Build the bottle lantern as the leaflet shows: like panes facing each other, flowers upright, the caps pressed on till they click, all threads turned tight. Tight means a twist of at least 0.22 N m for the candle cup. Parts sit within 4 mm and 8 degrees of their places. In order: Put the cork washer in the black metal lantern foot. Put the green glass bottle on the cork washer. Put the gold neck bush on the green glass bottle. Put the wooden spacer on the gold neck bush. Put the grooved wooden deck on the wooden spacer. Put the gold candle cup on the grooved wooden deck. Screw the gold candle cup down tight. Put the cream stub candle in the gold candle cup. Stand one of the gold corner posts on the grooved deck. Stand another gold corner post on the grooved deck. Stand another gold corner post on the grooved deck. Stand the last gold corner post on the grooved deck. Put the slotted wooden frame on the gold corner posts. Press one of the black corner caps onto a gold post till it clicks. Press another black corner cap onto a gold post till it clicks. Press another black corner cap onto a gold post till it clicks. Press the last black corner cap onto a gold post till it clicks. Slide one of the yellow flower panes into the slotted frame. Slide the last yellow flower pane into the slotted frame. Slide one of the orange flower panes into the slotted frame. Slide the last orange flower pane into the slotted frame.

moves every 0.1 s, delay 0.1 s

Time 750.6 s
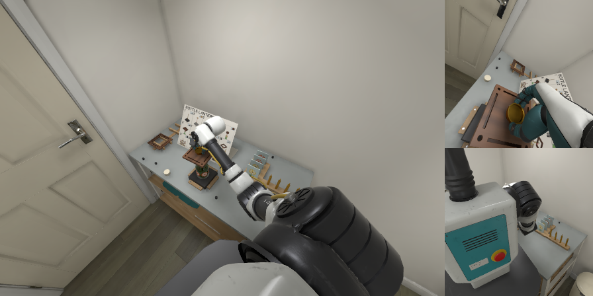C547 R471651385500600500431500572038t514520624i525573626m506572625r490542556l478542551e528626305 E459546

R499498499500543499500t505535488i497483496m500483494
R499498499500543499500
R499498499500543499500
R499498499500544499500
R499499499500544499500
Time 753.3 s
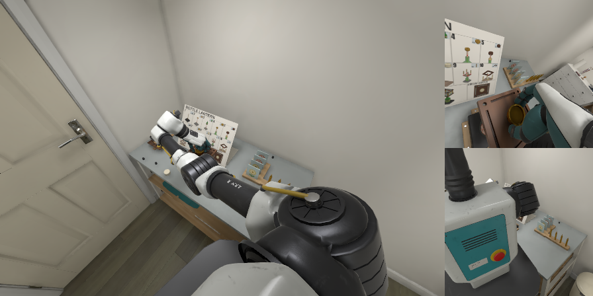C547 R472651386500600501599500511047t513515624i524577626m506577626r490542556l478541551e486600312 E459546

Rt501500500m501500500
R500498498499493500500t500502500r500500503
R500499498499478500500r500500502l500500502
R500499498500462500500t500501500r500500502
R500499497500452500500r500500502l500500502
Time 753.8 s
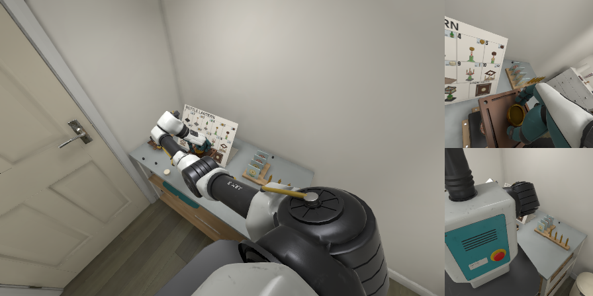C547 R472651385500600499598500522053t515513624i524581626m507581626r490540562l479539556e488604310 E459546

R500498498501446500500r500500502l500500502
R500498498500443500500r500500502
R500498499500442500500
R500498499500441500500r500500501l501500501
R500498499501442500500
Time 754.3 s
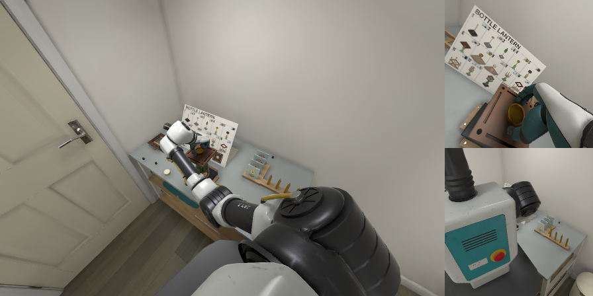C547 R472651385500600499546501589053t515513624i524581626m507580626r490540565l478539559e501623297 E459546

R500498499501443500500
R500498499500442500500
R500498498500442501500
R500498498500443501500
R500497498500459501500
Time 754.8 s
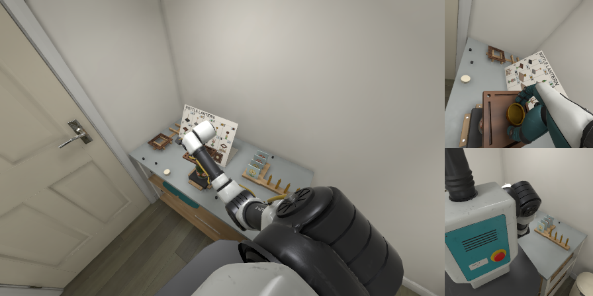C547 R472651385501600500462500593053t515513624i524581626m507580626r490540566l479539560e521629299 E459546

R499498499499480501500
hold
hold
R500498499500500500500
hold
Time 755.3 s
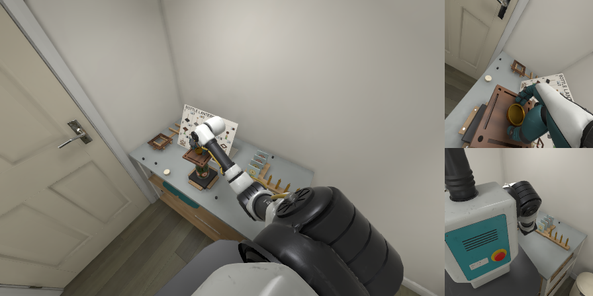C547 R471651385500600500425500566053t515513624i524581626m507580626r490540566l479539560e529626304 E459546

R501498499
Rt500505500i500495500m500494500
hold
Rt500505500i500495500m500494500
Rt500504500i500494500m500494500
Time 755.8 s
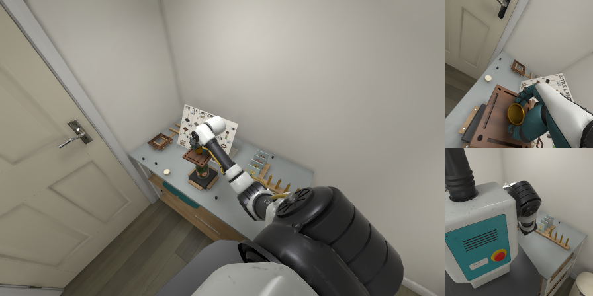C547 R471651385500600500425500566045t515516625i524577626m507576626r490540566l479539560e529626305 E459546

Rt500504500i500494500m500497500
Rt500502500i500498500m500497499
Rt501516497i499492498m499491497r500500498l500500498
Rt503530492i498486497m499485495r500500497
R500498498500507500500t504536488i498483495m499482493r500500497l501500497
R500498499500522500500r500500497
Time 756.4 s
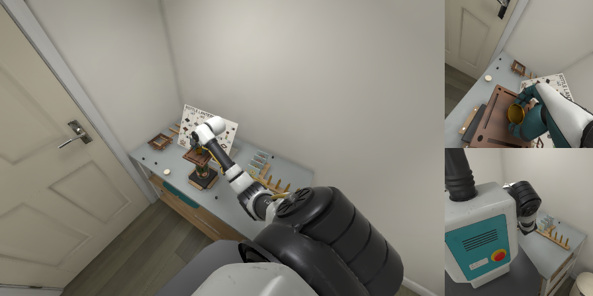C547 R471651385500600500425500566038t515519624i524573626m506572626r490540564l479539558e529626305 E459546

R500498499500537499500t504536488i498481495m500481493r500500497l501500497
R499498499500544499500r500500497
R499498499501546499500r500500497l500500498
R500498499501546500500r500500497l500500498
R500498499501539500500
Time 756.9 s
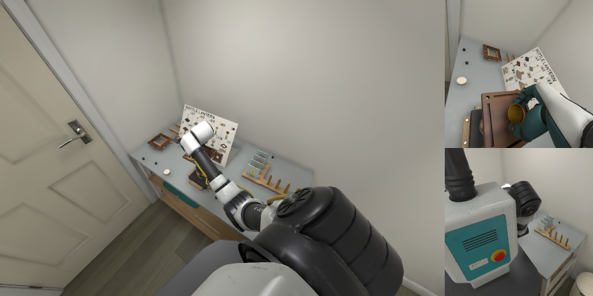C547 R471651385500600499470501595037t514520624i525572625m506572625r490540560l479539554e518629297 E459546

R500498499500524499500r500501498l500501498
R500498499500510499500
hold
Rr499501499l500501499
hold
R500498499500511500500t508536487r499501499l500501499
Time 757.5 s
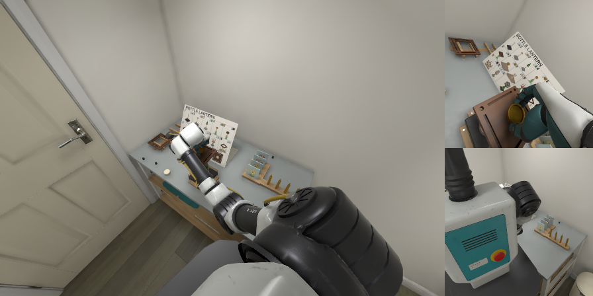C547 R472651385500600500506500600037t513520624i525572625m507572625r491541557l479540552e509628295 E459546

R500498499500523500500
R500498499500523500500
Rr500502499
R500497499500504500500
hold
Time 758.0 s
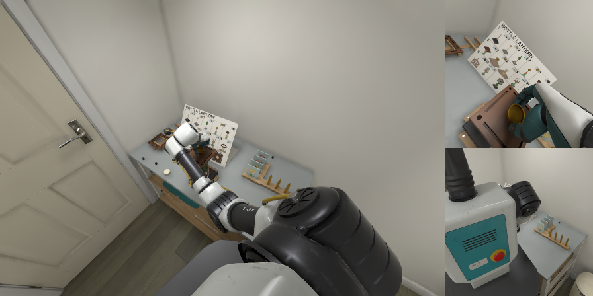C547 R472651385500600500529500596037t513520624i525572625m507572625r490542556l478541551e505626296 E459546

hold
R500498499501510500500
R500498499501518500500t509537488i496482495
R500498499500517499500
hold
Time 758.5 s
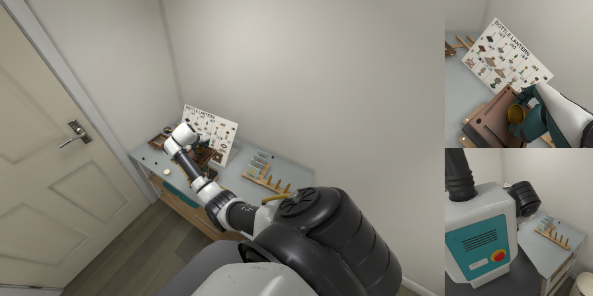C547 R472651385500600500539500592037t513519624i525571625m507572625r490543555l478541551e503625296 E459546

hold
hold
R500498499500510500500
R500498499500519500500t511537487
R500497498501517500500
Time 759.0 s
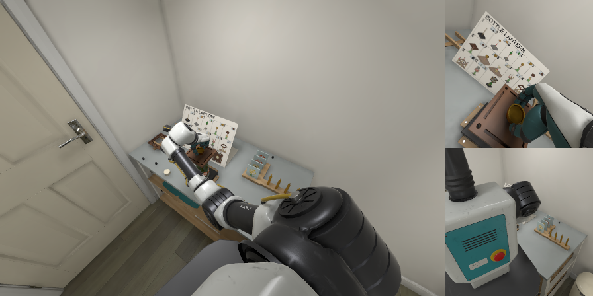C547 R472651385500600500548500588037t513519624i524572625m507572625r490543555l478541551e501623297 E459546

hold
hold
hold
hold
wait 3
R500497498500511500500
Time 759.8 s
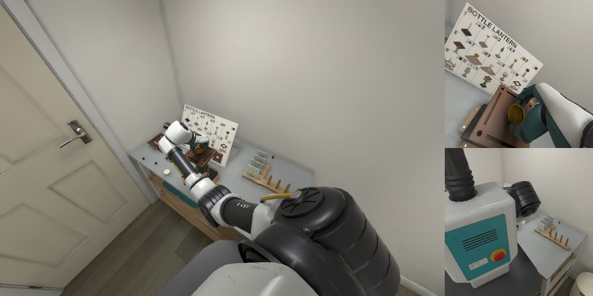C547 R472651385500600500560500580037t513519624i524572625m507572625r490543555l478541551e498621298 E459546

R500497498500519500500t512537487
R500497498500518500500
hold
hold
hold
